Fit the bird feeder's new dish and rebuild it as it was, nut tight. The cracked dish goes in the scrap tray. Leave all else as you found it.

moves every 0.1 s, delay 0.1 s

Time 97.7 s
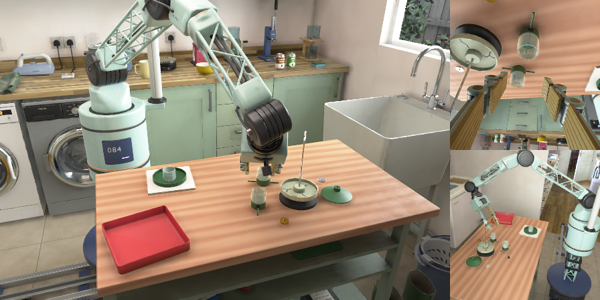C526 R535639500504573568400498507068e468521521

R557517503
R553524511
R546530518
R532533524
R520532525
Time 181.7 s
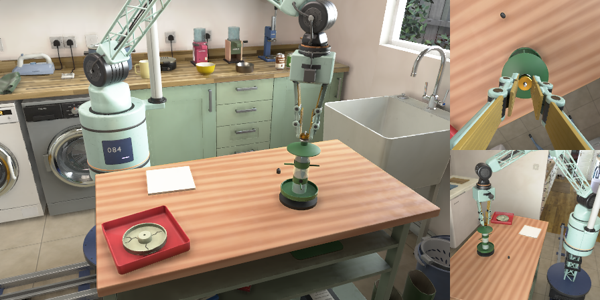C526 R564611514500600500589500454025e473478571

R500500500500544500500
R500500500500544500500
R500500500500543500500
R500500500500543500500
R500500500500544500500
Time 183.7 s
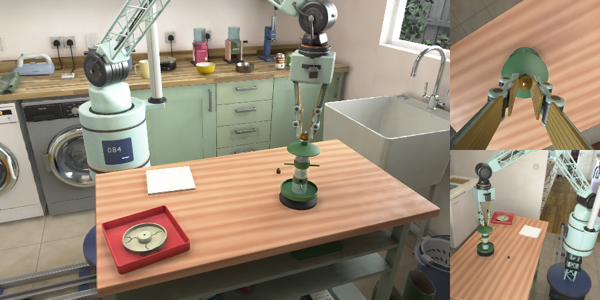C526 R564611514500600500411500546025e473478571

R500500499500544500500
R500500500500544500500
R500500500500543500500
R500500500500543500500
R500500499500544500500
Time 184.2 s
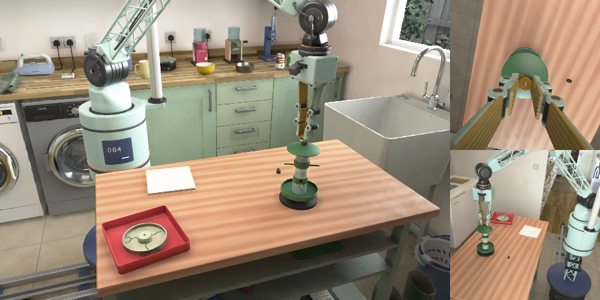C526 R564611514500600500469500595025e473478571

R500500499500544500500
R500500500500543500500
R500500500500541500512
R500500500500526500500
R500500500500510500500
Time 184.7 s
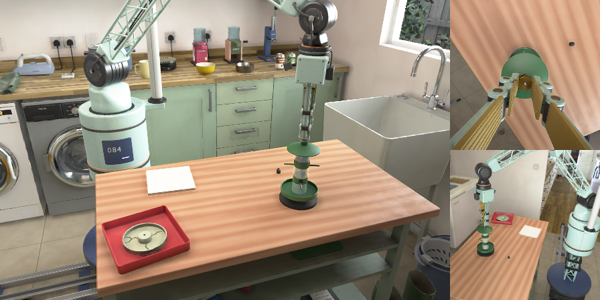C526 R564611514500600500538500593031e473478571

hold
hold
hold
R500500500500482500500
R500500500500465500500
R500500500500457500500
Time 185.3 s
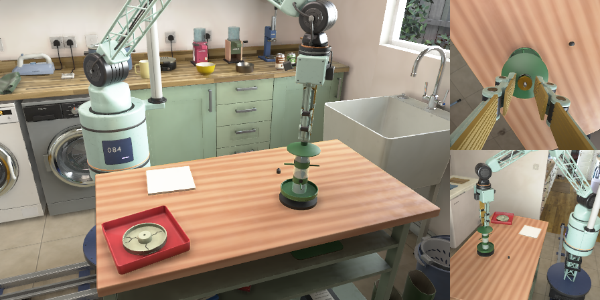C526 R564611514500600500516500599037e473478571

R500500500500457500500
R500500500500456500500
R500499500500456500500
R500499500500456500500
R500500500500457500500
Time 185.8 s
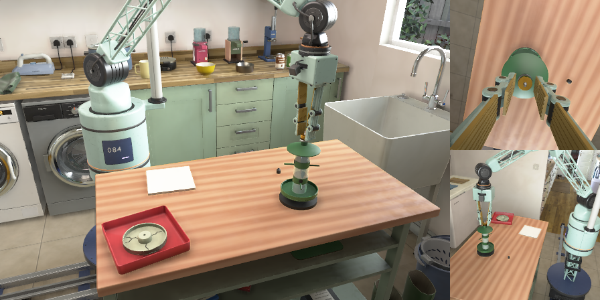C526 R564610514500600500441500581037e473478571

R500501500500457500500
R500500500500457500500
R500500500500456500500
R500500500500456500500
R500500500500457500500
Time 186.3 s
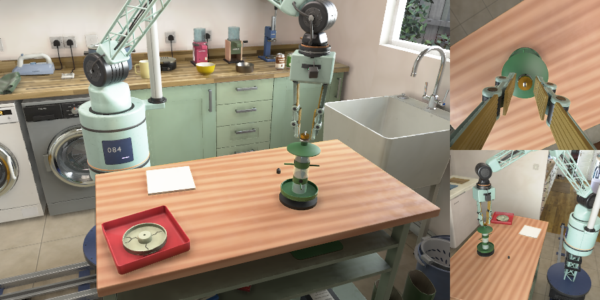C526 R564611514500600500401500515037e473478571

R500500500500457500500
R500500500500456500500
R500500500500456500500
R500500500500457500500
R500500500500457500500
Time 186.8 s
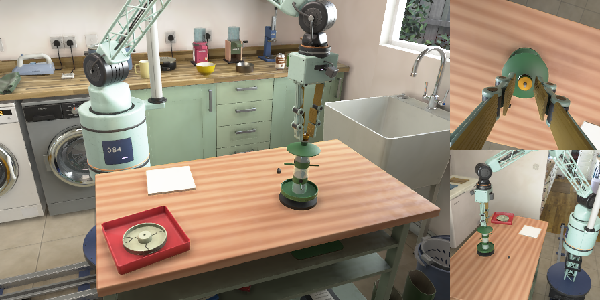C526 R564610514500600500419500441037e473478571

R500500500500457500500
R500500500500456500500
R500500500500456500500
R500500500500457500500
R500500500499457500500
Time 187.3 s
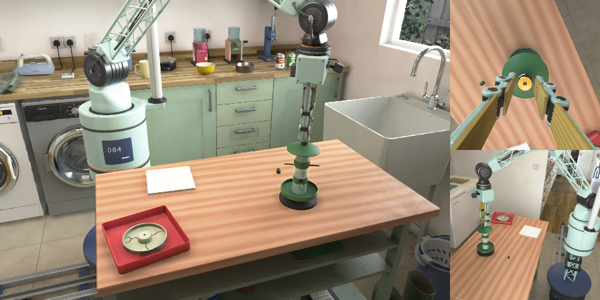C526 R564611514500600500484500401037e473478571

R500500500499456500500
R500500500500456500500
R500500499500457500500
R500500500500457500500
R500500501500457500500
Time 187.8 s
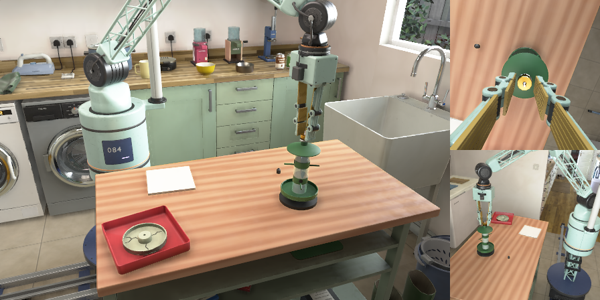C526 R564610514500600500559500419037e472478571

R500500500500456500500
R500500500500456500500
R500500500500457500500
R500501500500457500500
R500500500500456500500
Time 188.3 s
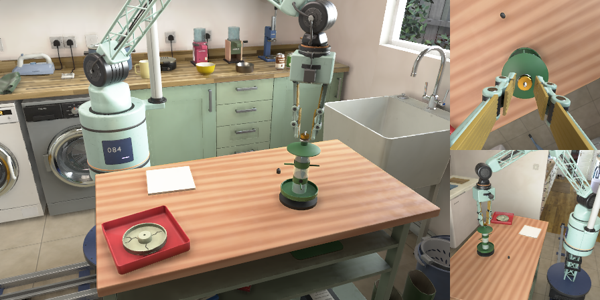C526 R564611514500600500599500484037e473478571

R500499500500456500500
R500500500500457500500
R500500500500457500500
R500500500500457500500
R500500500500459500500
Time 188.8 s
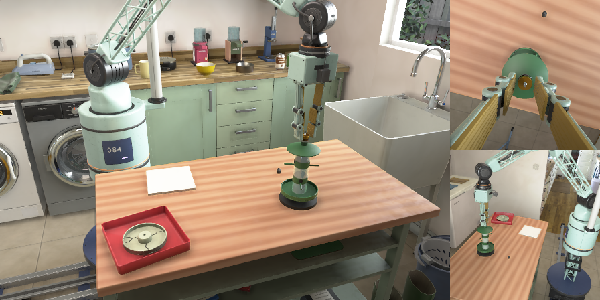C526 R564611514500600500581500559037e473478571

R500500500500474500500
R500500500500490500500
hold
R500500500500500500463
hold
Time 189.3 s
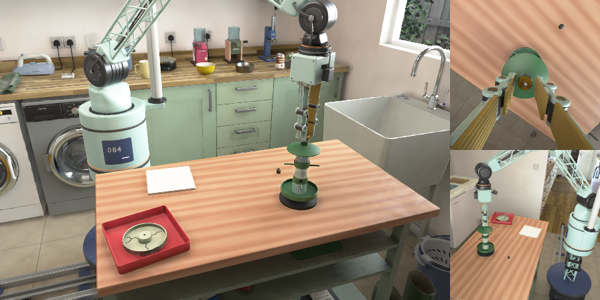C526 R564611514500600500565500576036e473478571

hold
hold
hold
hold
R500500500500518500500
R500500500500536500500
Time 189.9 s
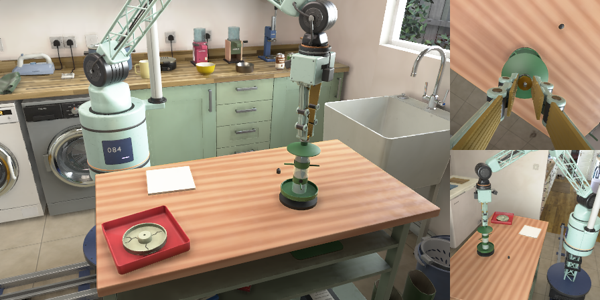C526 R564611514500600500566500575026e473478571

R500500500500544500500
R500500500500543500500
R500500500500543500500
R500500500500544500500
R500500500500544500500
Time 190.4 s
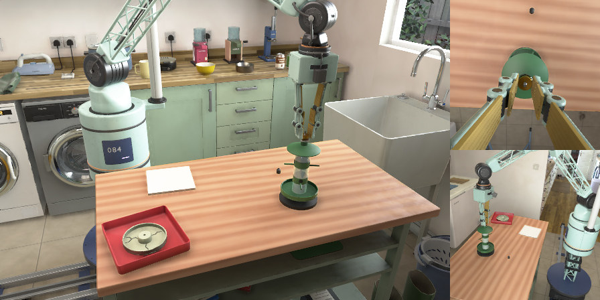C526 R564611514500600500600500507026e473478571

R500500500500543500500
R500500500500543500500
R500500500500544500500
R500500500500544500500
R500500500500544500500
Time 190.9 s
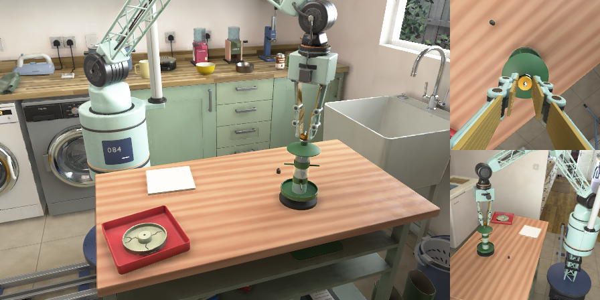C526 R564611514500600500575500434026e473478571

R500500500500544500500
R500500500500543500500
R500500500500543500500
R500500500500544500500
R500500500500544500500
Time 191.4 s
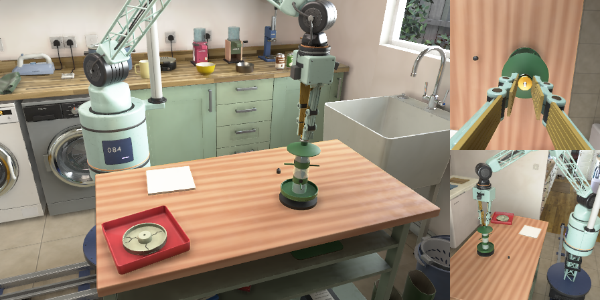C526 R564611514500600500507500400026e473478571

R500500500500544500500
R500500500500543500500
R500500500500543500500
R500500500500543500500
R500500500500544500500
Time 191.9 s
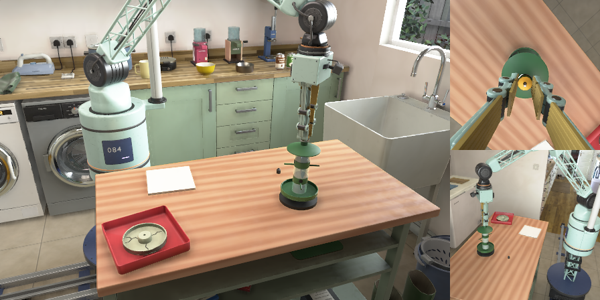C526 R564611514500600500434500425026e473478571

R500500499500544500500
R500500499500544500500
R500500499500543500500
R500500500500543500500
R500500500500543500500
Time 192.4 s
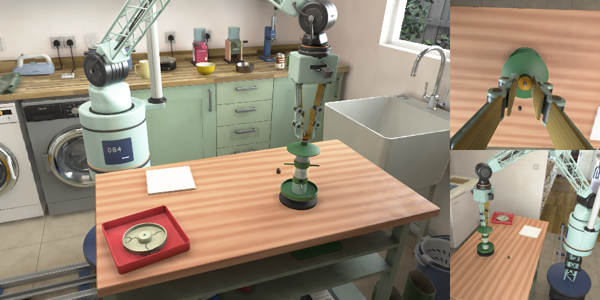C526 R564611514500600500400500493026e473478571

R500500500500544500500
R500500499500544500500
R500500499500544500500
R500500499500544500500
R500500500500544500500
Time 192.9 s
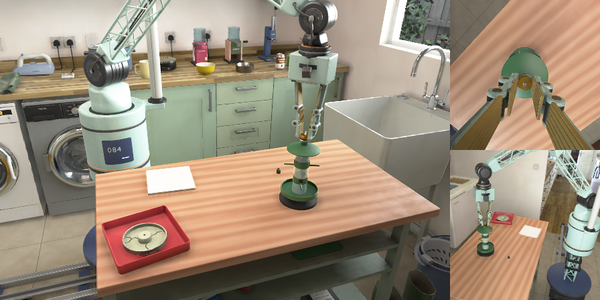C526 R564611514500600500425500566026e473478571

R500500500500544500500
R500500500500543500500
R500500499500543500500
R500500500500543500500
R500500500500544500500
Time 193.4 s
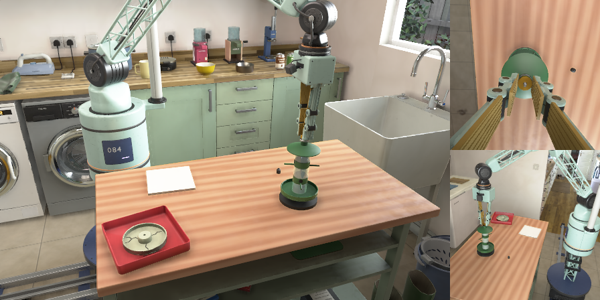C526 R564611514500600500494500600026e473478571

R500500500500541500510
R500500500500526500500
R500500500500510500500
hold
hold
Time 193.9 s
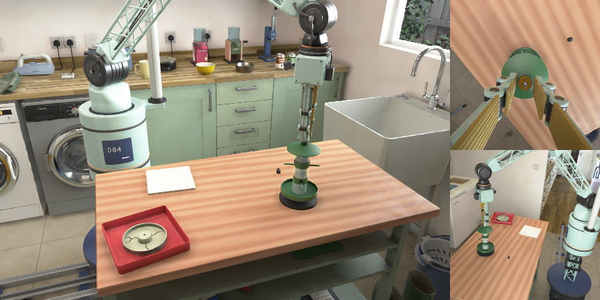C526 R564611514500600500540500592037e473478571

hold
R500500500500482500500
R500500500500465500500
R500500500500456500500
R500500500500456500500
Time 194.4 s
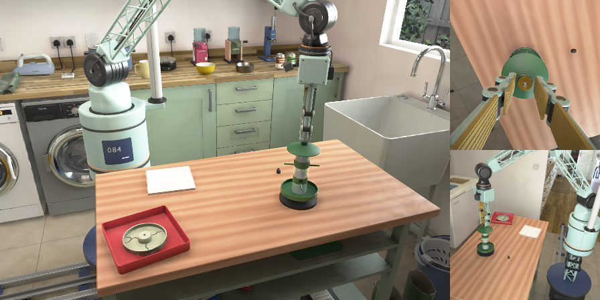C526 R564611514500600500501500600037e473478571

R500500500500456500500
R500500500500456500500
R500500500500457500500
R500500500500457500500
R500500500500456500500
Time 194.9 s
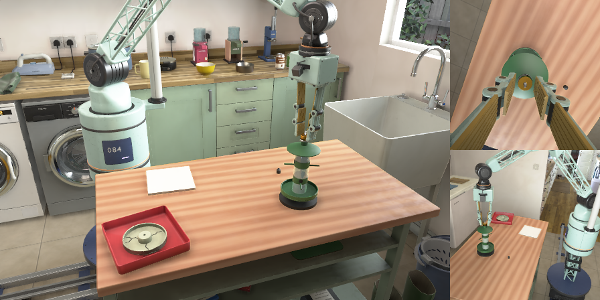C526 R564611514500600500430500571037e473478571

R500500500500456500500
R500500500500457500500
R500500500500457500500
R500500500500456500500
R500500500500456500500
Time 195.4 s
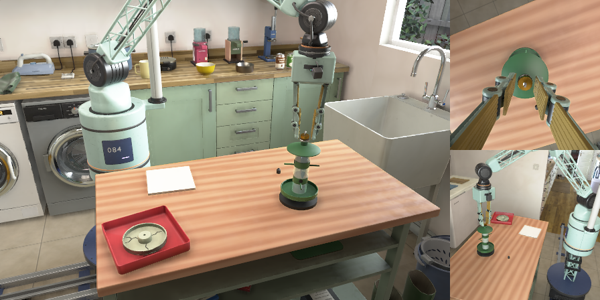C526 R564611514500600500400500500037e473478571

R500500500500457500500
R500500500500457500500
R500500500500457500500
R500500500500456500500
R500500500500456500500
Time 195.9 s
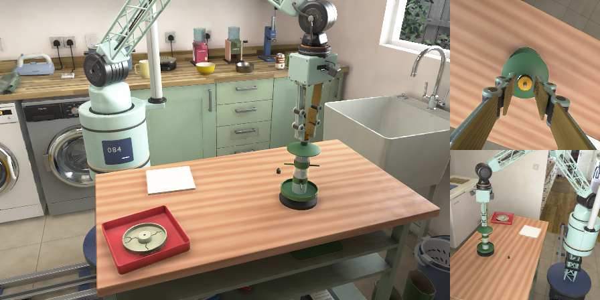C526 R564611514500600500429500429037e473478571

R500500500500457500500
R500500500500457500500
R500500500500457500500
R500500500499456500500
R500500500499456500500
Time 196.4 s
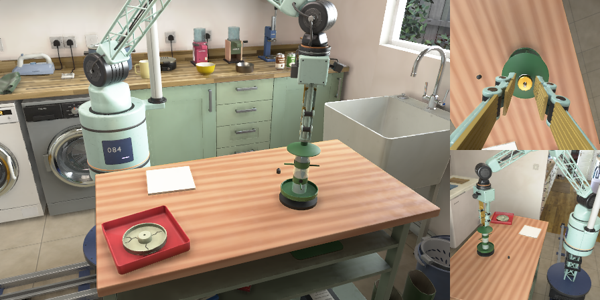C526 R564611514500600500500500400037e473478571

R500500500500456500500
R500500499500457500500
R500500500500457500500
R500500501500457500500
R500500500500456500500
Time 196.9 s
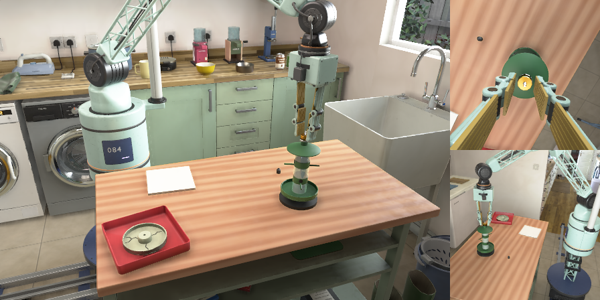C526 R564611514500600500570500429037e473478571

R500501499500456500500
R500500500500457500500
R500500500500457500500
R500500500500457500500
R500499500500456500500
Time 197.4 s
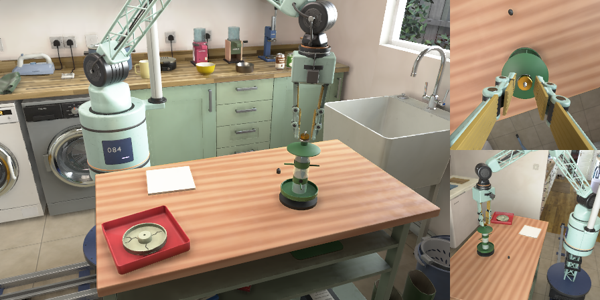C526 R564611514500600500600500500037e473478570

R500500500500456500500
R500500500499456500500
R500500500499457500500
R500500501500460500500
R500500500500474500500
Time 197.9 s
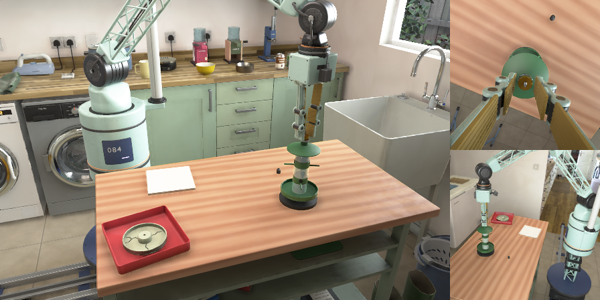C526 R564611514500600500571500570037e473478571

R500500500500490500500
R500500500
R500500500500501500463
hold
hold
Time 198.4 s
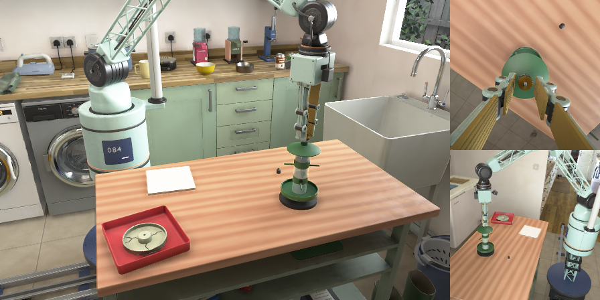C526 R564611514500600500565500576033e473478571

hold
hold
hold
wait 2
R500500500500517500500
R500500500500534500500
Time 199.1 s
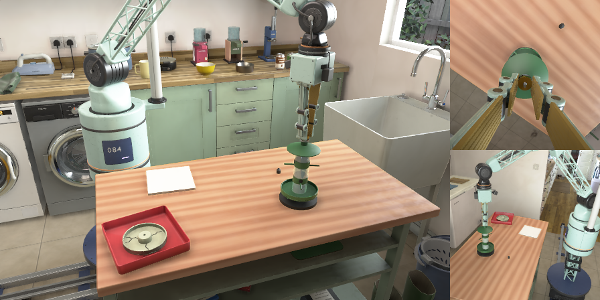C526 R564611514500600500566500575025e473478571

R500500500500543500500
R500500500500543500500
R500500500500543500500
R500500499500543500500
R500500499500543500500
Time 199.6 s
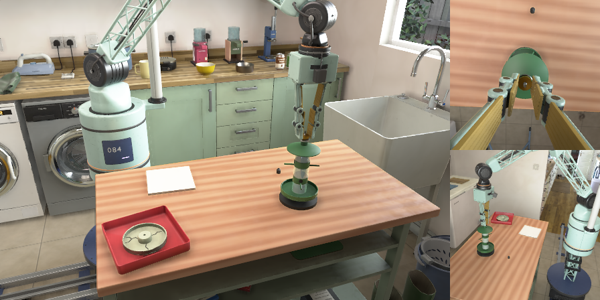C526 R564611514500600500600500508025e473478571

R500500500500543500500
R500500500500543499500
R500500500500543499500
R500500499500543500500
R500500500500543500500
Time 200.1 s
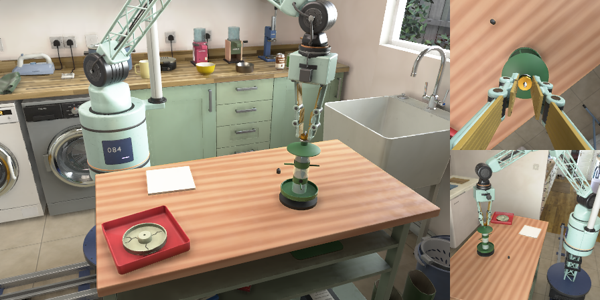C526 R564611514500600500577500436025e473478571

R500500500500543500500
R500500500500543500500
R500500500500543500500
R500500500500543500500
R500500500500544500500
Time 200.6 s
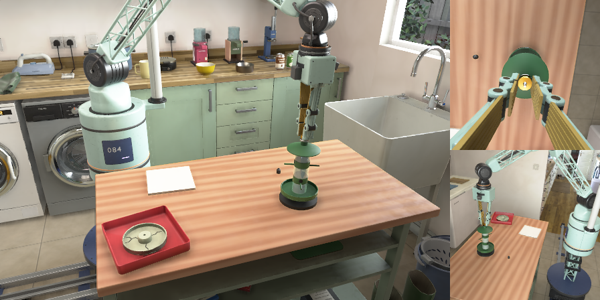C526 R564611514500600500510500400025e473478571

R500500500500543500500
R500500500500543500500
R500500500500543500500
R500500500500543500500
R500500500500543500500
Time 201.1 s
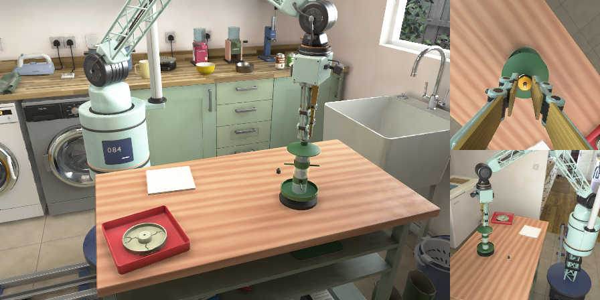C526 R564611514500600500437500422025e473478571

R500500500500543500500
R500500500500543500500
R500500500500544500500
R500500500500544500500
R500500500500543500500
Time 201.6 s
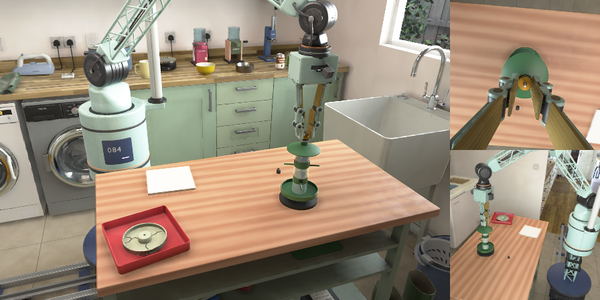C526 R564611514500600500401500489025e473478571

R500500500500543500500
R500500500500543500500
R500500500500543500500
R500500500500543500500
R500500500500543500500
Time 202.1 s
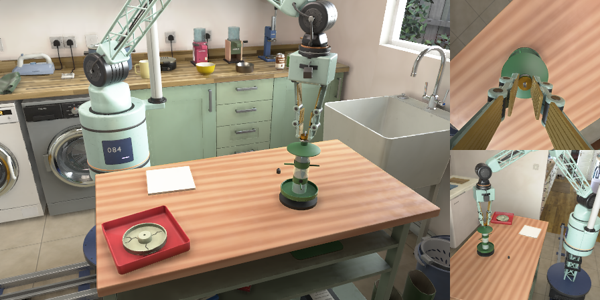C526 R564611514500600500421500562025e473478571

R500500500500543500500
R500500500500544500500
R500500500500544500500
R500500500500544500500
R500500500500543500500
